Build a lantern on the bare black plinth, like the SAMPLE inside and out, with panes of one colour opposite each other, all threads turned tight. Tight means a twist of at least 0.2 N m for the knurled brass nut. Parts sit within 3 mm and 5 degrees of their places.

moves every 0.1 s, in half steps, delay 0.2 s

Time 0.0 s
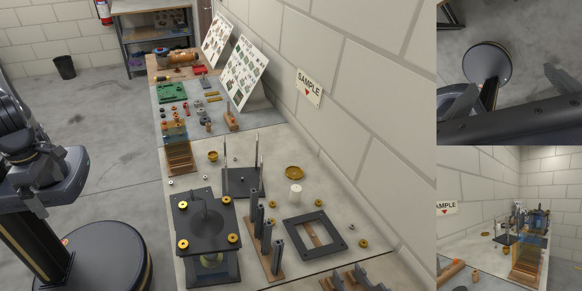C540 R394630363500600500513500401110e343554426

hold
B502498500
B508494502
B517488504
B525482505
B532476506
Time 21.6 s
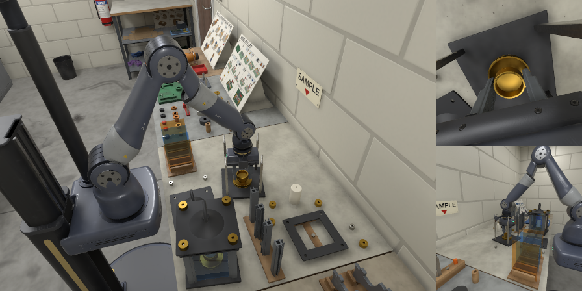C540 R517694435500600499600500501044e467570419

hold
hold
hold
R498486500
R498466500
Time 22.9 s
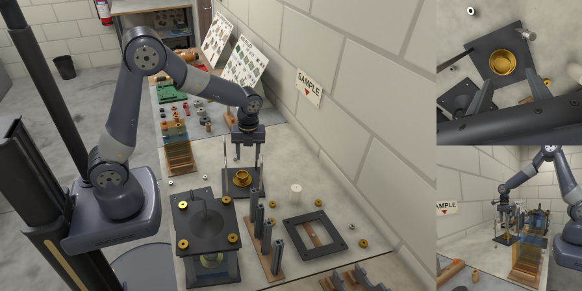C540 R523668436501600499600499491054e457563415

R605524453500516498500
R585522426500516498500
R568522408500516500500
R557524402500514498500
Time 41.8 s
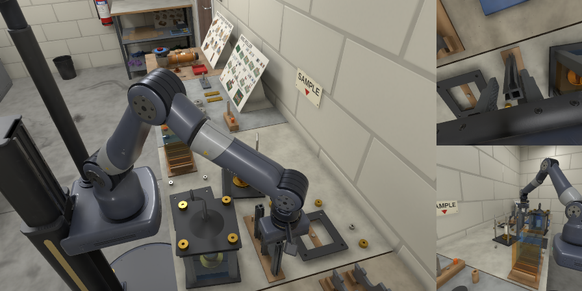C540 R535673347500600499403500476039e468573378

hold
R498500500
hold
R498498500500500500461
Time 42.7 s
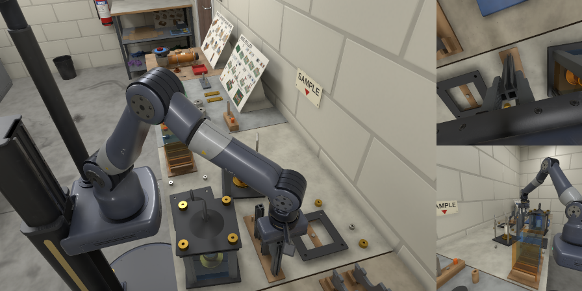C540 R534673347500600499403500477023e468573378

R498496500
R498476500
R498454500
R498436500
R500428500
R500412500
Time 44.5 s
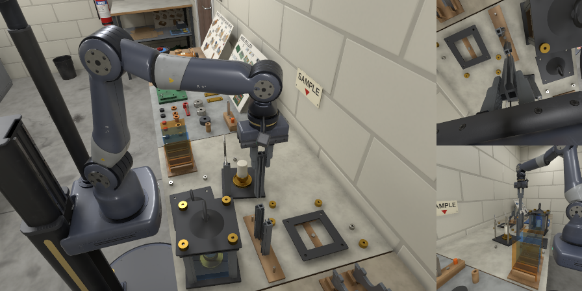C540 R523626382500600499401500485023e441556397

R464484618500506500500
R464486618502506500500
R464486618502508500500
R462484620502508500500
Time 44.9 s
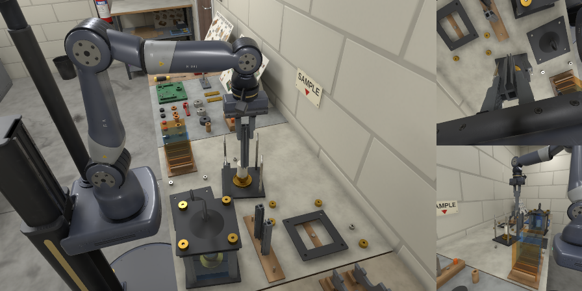C540 R515623408500600499400500490023e432553403

R462484618502508500500
R464488614500508500500
R469494604500506500500
R479510573502504500500
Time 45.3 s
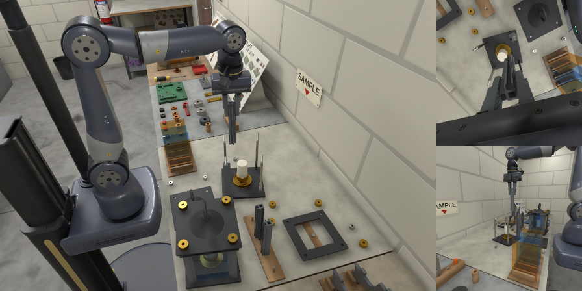C540 R506620434500600499400500496023e428553407

R490526531
R497520508
hold
hold
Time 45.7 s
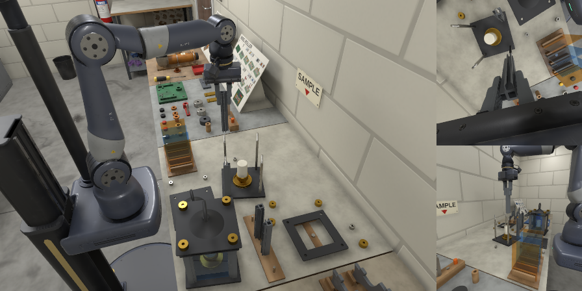C540 R502622449500600499400500499023e429553410

R500498498
hold
hold
R500498496
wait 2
R498498500
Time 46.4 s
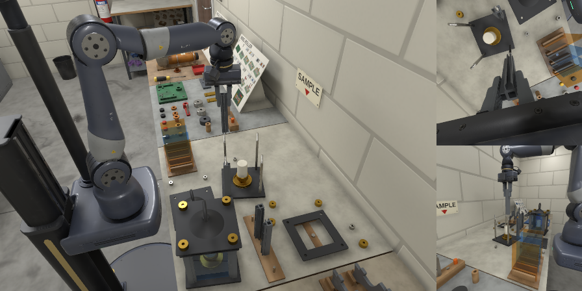C540 R502623450500600499400500499023e429553410

hold
R498504498
R498514498
R498520498
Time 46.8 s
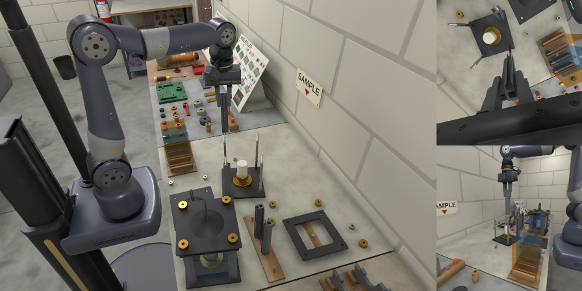C540 R502623450500600499400500499023e429553410

R498518498
R500510498
R500502498
hold
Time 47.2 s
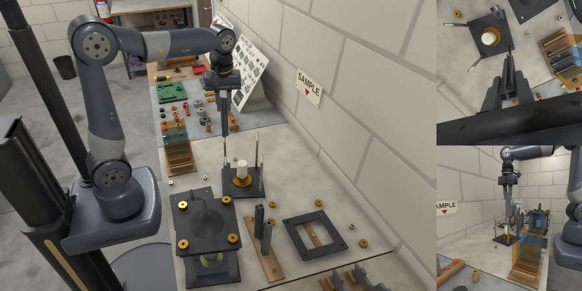C540 R502628450500600499400500499023e430553410

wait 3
R498496498
hold
R498496498
hold
hold
R500524498
R500554498
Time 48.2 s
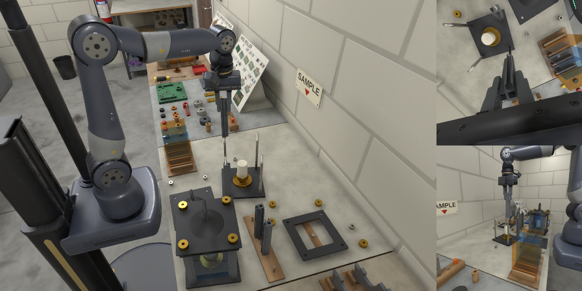C540 R502628449500600499400500499023e430553410

R498574498
R498582498
R498588498
R498590498
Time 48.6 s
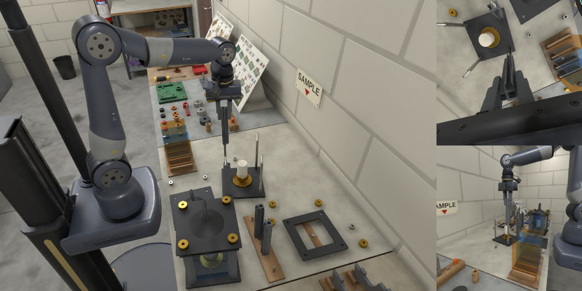C540 R502638450500600500400500499023e432554412

R498590498
R498586498
R498570498
R498550498
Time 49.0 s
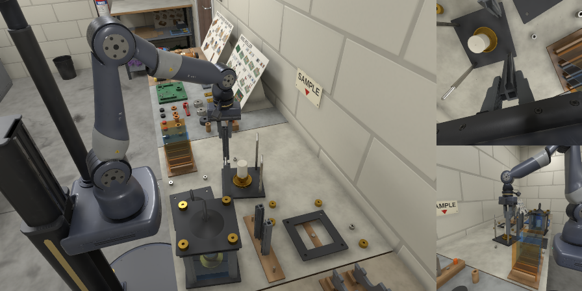C540 R502658450500600500400500499023e439556415

R498532498
R498518498
R498506498
R498500498
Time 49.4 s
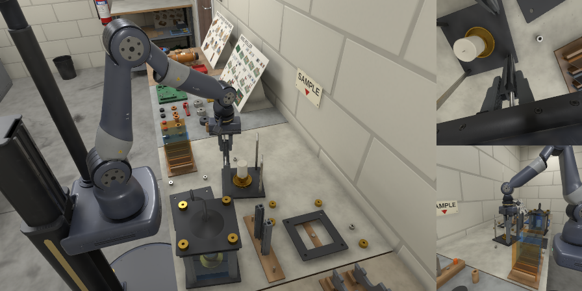C540 R502671450500600500400500499023e446559419

hold
hold
R498502498500500500516
hold
hold
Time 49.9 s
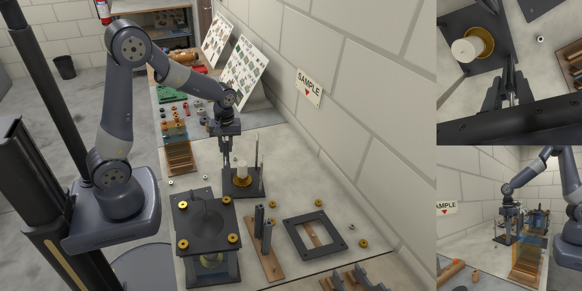C540 R502672450500600500400500499024e446559419

hold
R500486500
R500462500
R498444498
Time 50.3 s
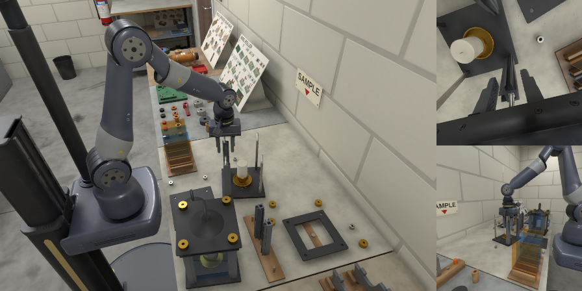C540 R502672449500600499400500499039e446559419

R498434498
R500432498
R500432498
R505440478
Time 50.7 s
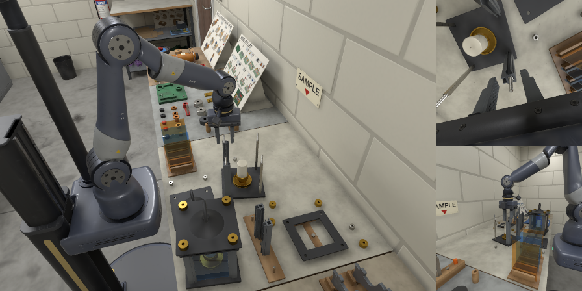C540 R502660449500600500400500499039e441557416

R518454443500496500500
R526474410500492502500
R534490388500492500500
R536498376500492500500
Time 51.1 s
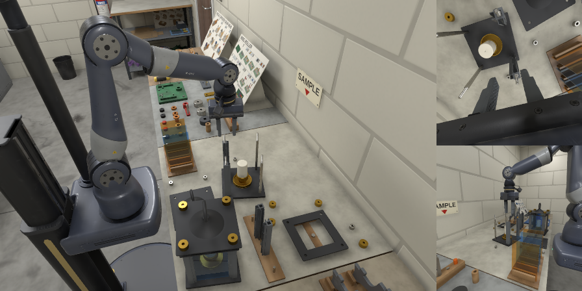C540 R504649441500600500400500497039e435554412

R535502374498490500500
R535502376498490500500
R537502376498492500500
R537502376498492500500
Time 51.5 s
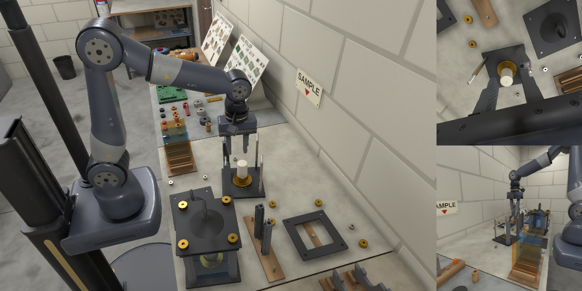C540 R512648415500600500400500490039e436554406

R537502374498490500500
R537504372498490500500
R537504372498490500500
R534512380500490498500
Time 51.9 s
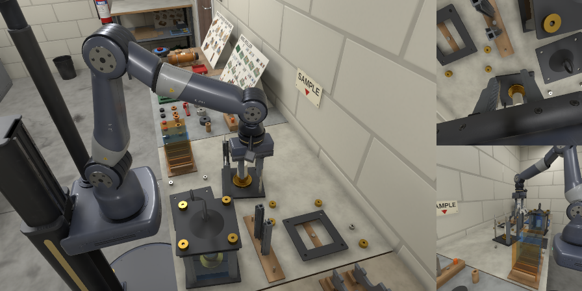C540 R520648389499600500401499484039e443556399

R531528392500492498500
R524544417498494500500
R513548461
R503538490
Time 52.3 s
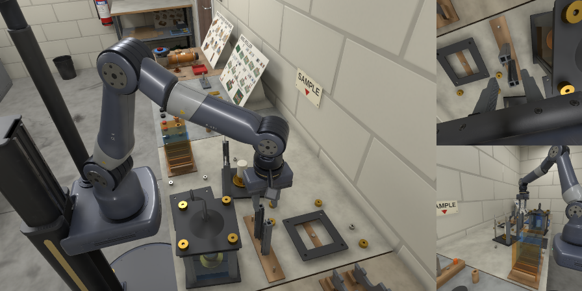C540 R527652364500600501403500477039e453561390

R498518500
hold
hold
hold
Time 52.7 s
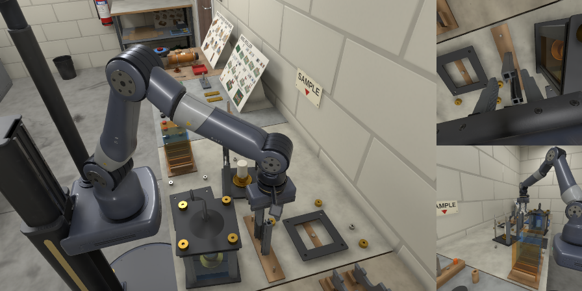C540 R528659361499600500403499476039e457564387

hold
R500498502
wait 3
R498520500
R498542500
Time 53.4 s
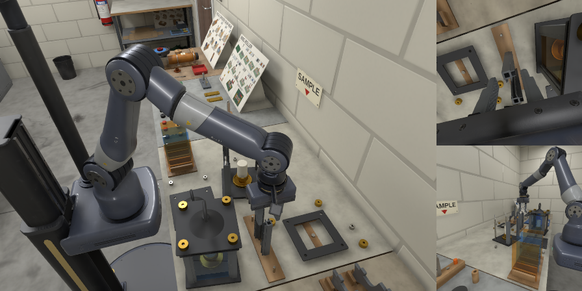C540 R528659361500600499403499476039e457564387

R500548500
R500542500
R498538500
R498534500
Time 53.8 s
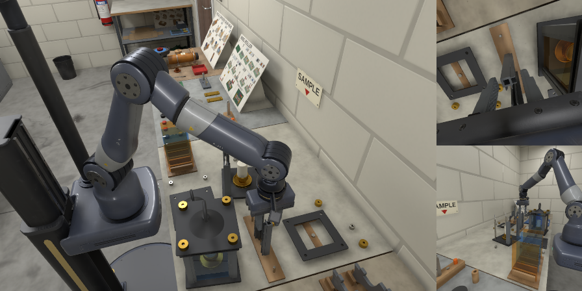C540 R528666361499600499403499476039e460565386

R498520500
hold
hold
hold
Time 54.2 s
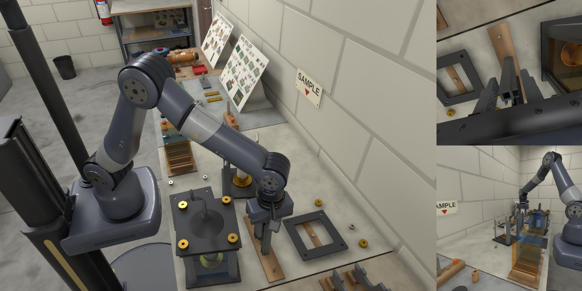C540 R528673361499600499403499476039e463568385

R498498500500500500461
hold
hold
hold
hold
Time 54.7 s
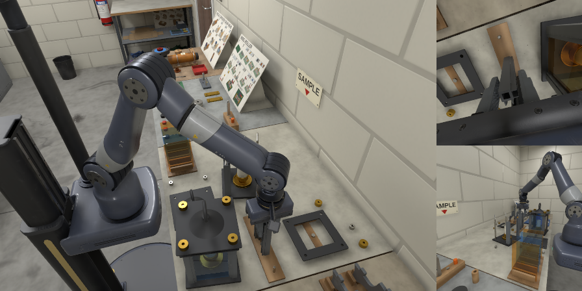C540 R528673361499600499403499476027e463567385

hold
R498488500
R498466500
R498444500
R498434500
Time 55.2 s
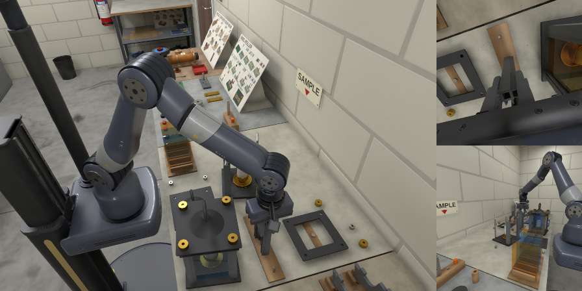C540 R528672361500600500403499476023e463567385

R498422500
R500408500
R500394502
R500384504500498500500
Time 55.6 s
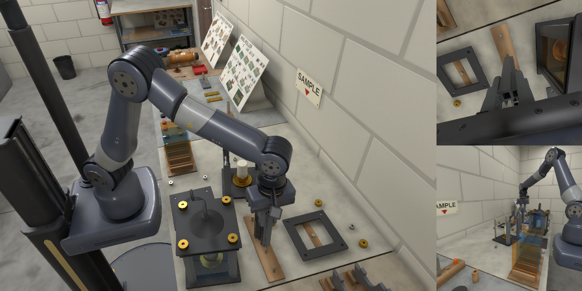C540 R528659361499600499403499476023e457564387

R500388526500488500500
R502410562500474500500
R504436594500460500500
R502458610500452498500
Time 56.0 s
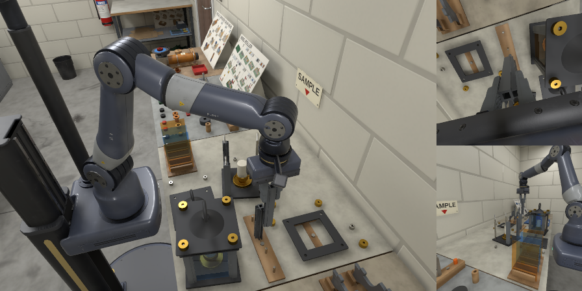C540 R528635364499600499404499473023e450560390

R504470619500448498500
R504474623502446500500
R504476621502448500500
R504476621502448500500
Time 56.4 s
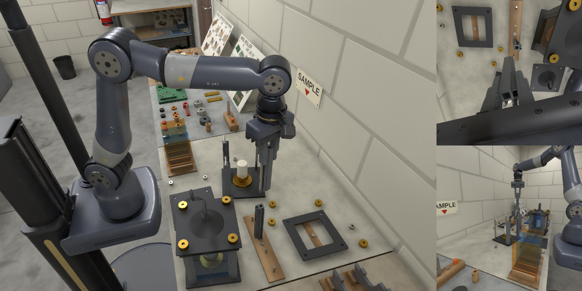C540 R529625387500600499419499442023e446557398

R502476618500448500500
R502476618500448500500
R502476618502448500500
R504476621502448500500
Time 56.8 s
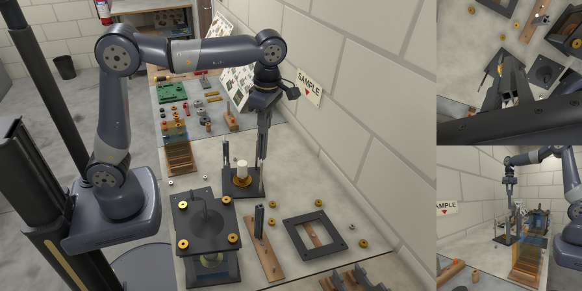C540 R530620413500600499448499415023e447557405

R504486617500450500500
R503506604500454500500
R501524574502466500500
R500536536502482500500
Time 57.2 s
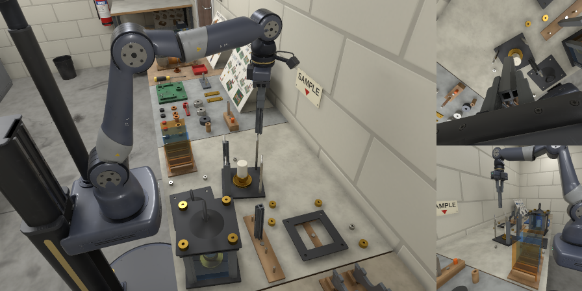C540 R531616439500600499484499401023e451560414

R498532506
R498514498
hold
hold
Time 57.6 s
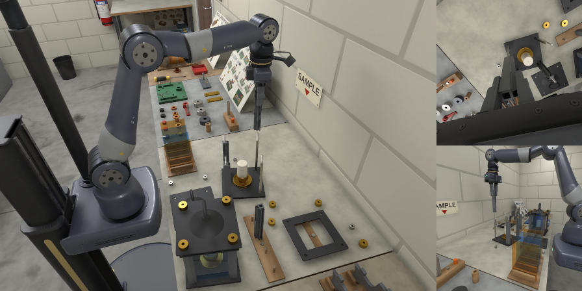C540 R531623450500600499501499400023e454562418

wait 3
R496496496
hold
R498496496
hold
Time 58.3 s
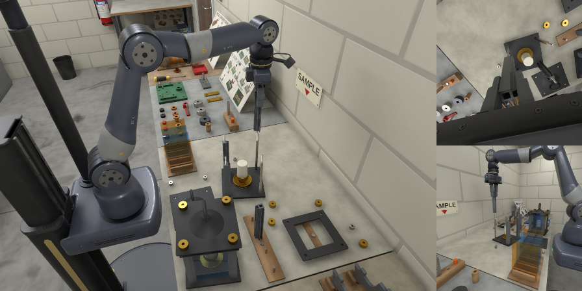C540 R531623449500600499501499400023e453562418

hold
R498508498
R498520498
R498520498
R498514498
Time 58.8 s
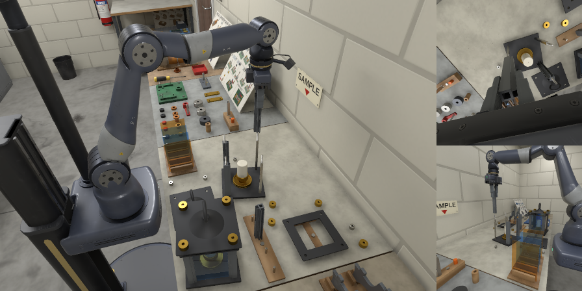C540 R531625449500600499501499400023e453562418

R498506498
hold
hold
R498524498
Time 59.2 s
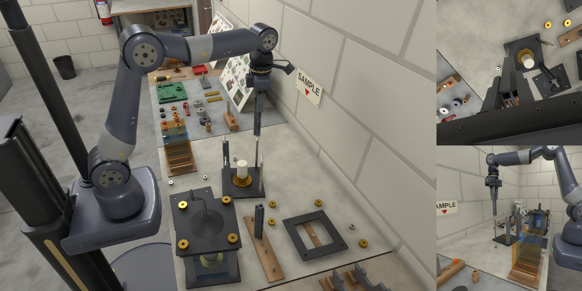C540 R531628449500600499501499400023e454562418

R498552498
R498574498
R498582498
R498590498
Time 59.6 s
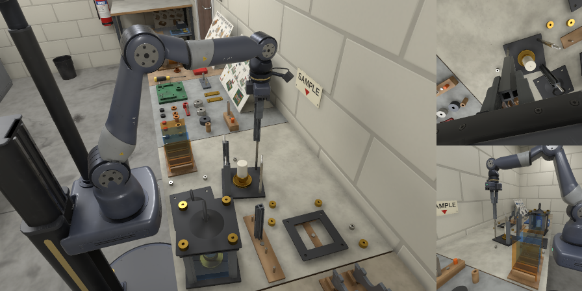C540 R531636449500600499501499400023e454562418

R498588498
R498588498
R498586498
R498570498
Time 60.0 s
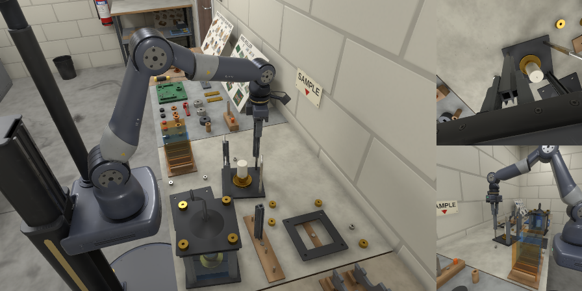C540 R531656449500600499501499400023e459565420

R498552498
R498532498
R498518498
R498506498
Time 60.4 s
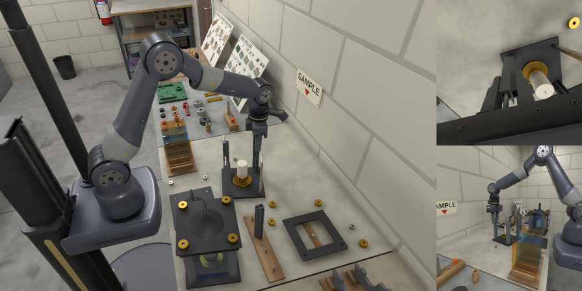C540 R531669449500600499501499400023e464569422

hold
hold
R498502498500500500516
hold
hold
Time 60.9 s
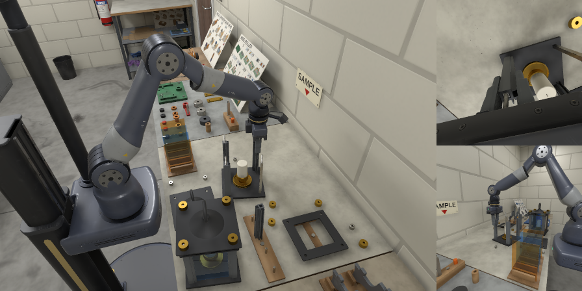C540 R531672449500600499501499400023e465570423

hold
hold
hold
R498486498
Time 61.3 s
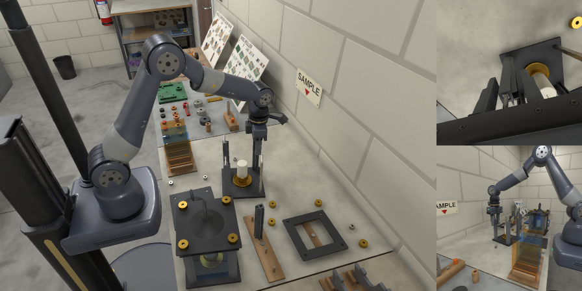C540 R531672449500600499501499400039e465570423

R498464498
R500446498
R498438498
R498434498
R498432500
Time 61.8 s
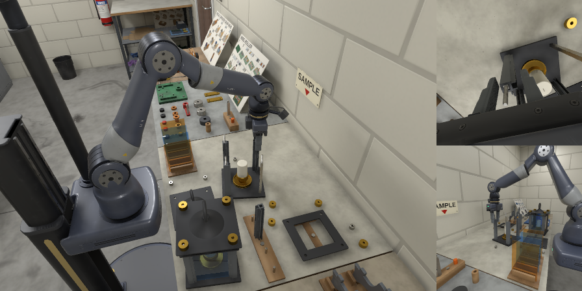C540 R531667449500600499501499400039e463568421

R497438482500498500500
R496452448500496500500
R494468413500492500500
R489488391500490500500
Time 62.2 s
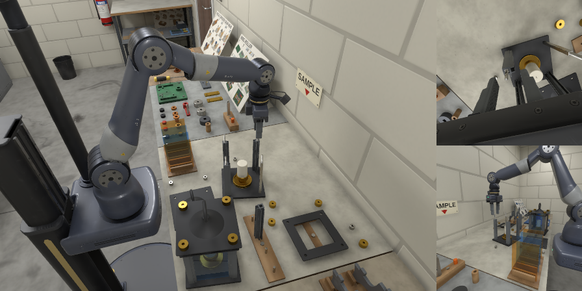C540 R531652448500600499501499400039e458564419

R488498379500490500500
R489502373500488500500
R491502371500488500500
R491502373498488500500
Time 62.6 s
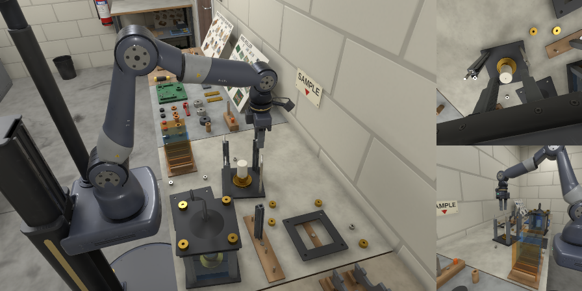C540 R529648426500600500508500400039e452560410

R488502375498488500500
R488502377498490500500
R490510383498490500500
R492528389498490500500
